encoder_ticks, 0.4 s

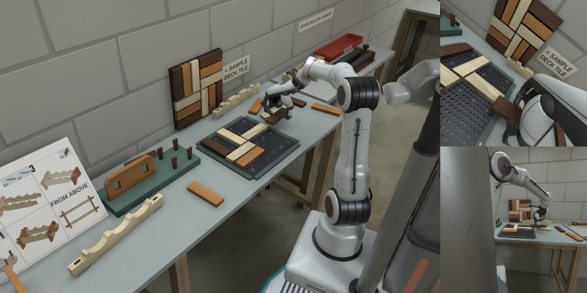R joints 57 12 98 20 58 -81, 468 -427 912, -1 3 -100, 98 -17 -2, 21, tips 24 35 155, 24 92 157, 9 64 90, -14 60 80, -31 59 72. Torso joints 356. Base. Camera 37 882 1787, 38 -70 -61, -88 -48 -1
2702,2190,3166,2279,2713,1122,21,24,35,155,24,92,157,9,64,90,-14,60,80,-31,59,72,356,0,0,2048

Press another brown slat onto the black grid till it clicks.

2585,2211,3141,2262,2626,1306,6,25,48,150,26,80,152,9,64,89,-15,61,80,-30,59,73,356,0,0,2048
